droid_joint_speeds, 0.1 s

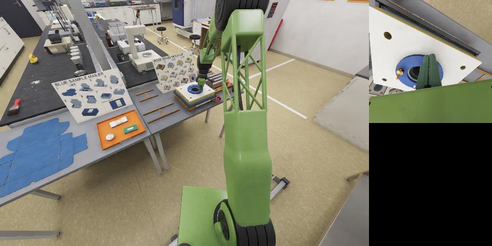R joints -10 41 96 0 43 112, 880 146 112, 0 0 -100, -98 21 0, 0. Torso joints 586. Base. Head 5 49. Camera 18 202 704, 66 6 -75, 9 -100 0

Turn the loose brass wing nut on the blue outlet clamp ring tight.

[-0.13, 0.04, -0.12, 0.00, 0.07, 0.13, 1.00, 0.001, 0.001, 0.000, -0.01, 0.00, 0.00]
